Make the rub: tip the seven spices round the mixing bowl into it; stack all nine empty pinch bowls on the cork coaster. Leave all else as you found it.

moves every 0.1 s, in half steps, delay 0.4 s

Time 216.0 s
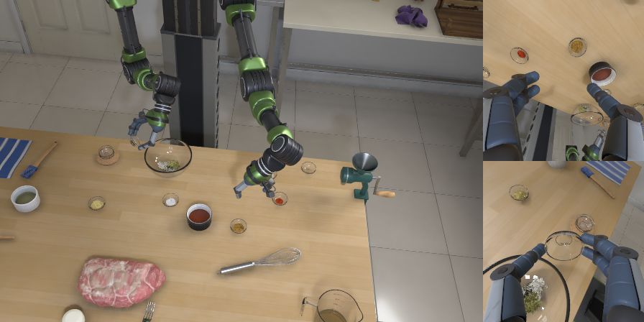C548 R417819564438577482449479584052t500465645i512534646m488535646e406810657 L524804495489597523410501456073t500546645i512456647m488455647e525758574

R397544519520520425500
R410544517517518434500
R434534515513512452500
R457522509508508469500
R477512505503504484500
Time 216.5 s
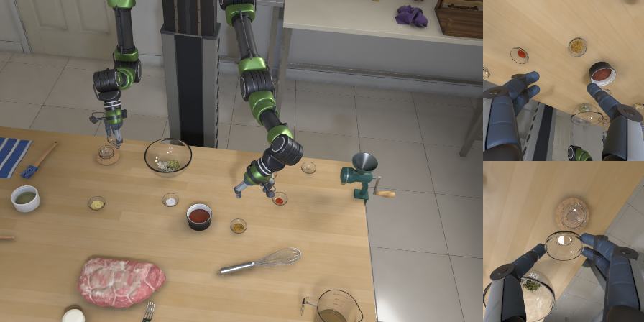C548 R395825568494600503455494589052t500465645i512534646m488535646e396811657 L524804495489597523410501456073t500546645i512456647m488455647e526758574

hold
hold
hold
R499500502500500500500
hold
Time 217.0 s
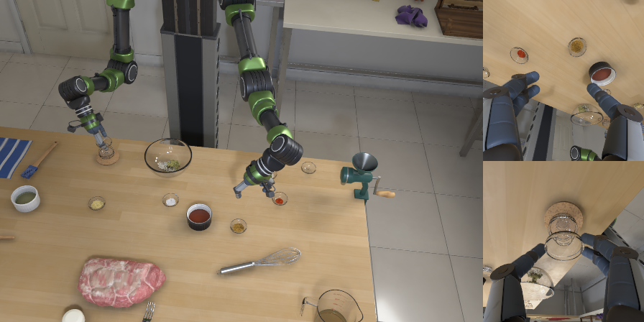C548 R384831571523597510461500592052t500465645i512534646m488535646e391810656 L523804495490597523410501456073t500546645i512456647m488455647e526758574

R499504502
R499514502501500498500
R501528503
R502540501
R502542501
R502536501
R499524502t500504500i500496500m500496500
